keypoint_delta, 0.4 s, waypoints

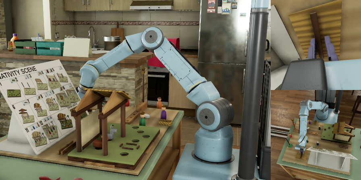R -265 409 1479, -32 94 10, 30 0 95, 22. Base. Camera 446, 0 21 98, 100 0 0

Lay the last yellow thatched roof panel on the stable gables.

R500500500506500522493500480 B500500500
